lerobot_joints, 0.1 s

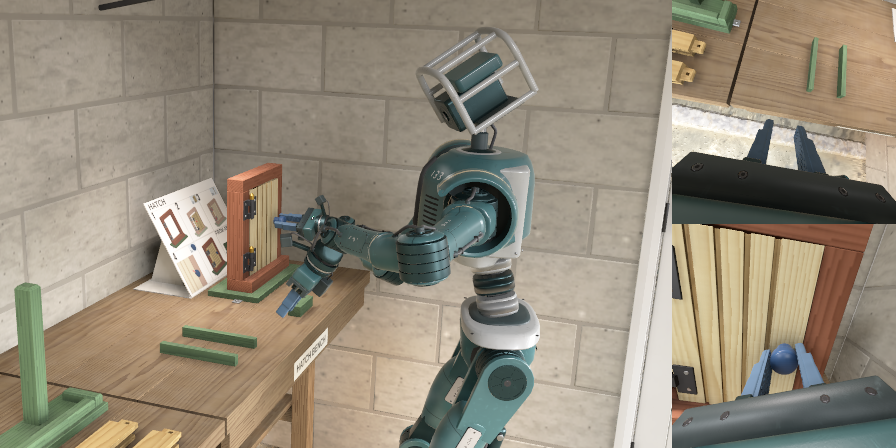R joints 30 -3 61 87 55 -50 80, 563 -540 184, 97 -23 0, -21 -91 37, 32. L joints 89 74 -99 134 56 -60 55, 428 238 200, 53 -16 -84, -27 -96 1, 30. Torso joints 445. Base. Camera 201 1813 804, 8 -96 -25, -100 -9 4
{"right_j1.pos": 29.8, "right_j2.pos": -2.7, "right_j3.pos": 61.5, "right_j4.pos": 86.9, "right_j5.pos": 54.6, "right_j6.pos": -49.5, "right_j7.pos": 80.4, "right_grip.pos": 29, "left_j1.pos": 88.6, "left_j2.pos": 73.6, "left_j3.pos": -99.2, "left_j4.pos": 134.1, "left_j5.pos": 56.0, "left_j6.pos": -60.2, "left_j7.pos": 54.5, "left_grip.pos": 27, "t1.pos": 445.2, "forward.pos": 0.0, "left.pos": 0.0, "turn_left.pos": 0.0}

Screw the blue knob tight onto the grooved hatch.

{"right_j1.pos": 35.7, "right_j2.pos": -5.3, "right_j3.pos": 68.8, "right_j4.pos": 87.1, "right_j5.pos": 50.0, "right_j6.pos": -55.2, "right_j7.pos": 104.9, "right_grip.pos": 22, "left_j1.pos": 88.7, "left_j2.pos": 73.6, "left_j3.pos": -99.2, "left_j4.pos": 134.1, "left_j5.pos": 56.2, "left_j6.pos": -60.3, "left_j7.pos": 54.4, "left_grip.pos": 27, "t1.pos": 444.6, "forward.pos": 0.0, "left.pos": -0.1, "turn_left.pos": 0.0}
